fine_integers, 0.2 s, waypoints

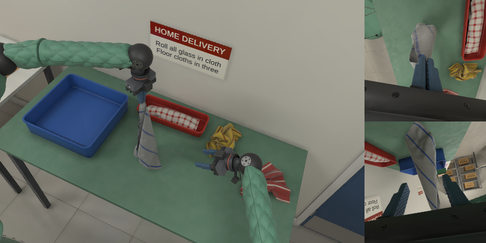R 760 -314 1112, 0 87 -50, -100 0 0, 61. L 777 -19 1278, 0 0 -100, 97 -23 0, 2. Camera 115 -472 2140, 58 24 -78, 47 -88 8
75966,-31405,111177,-15820,15874,9184,6075,77658,-1904,127850,24618,19474,23,249

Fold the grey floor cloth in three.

75993,-31499,111147,-15818,15878,9182,6075,76205,-1874,133671,22682,21716,50,318
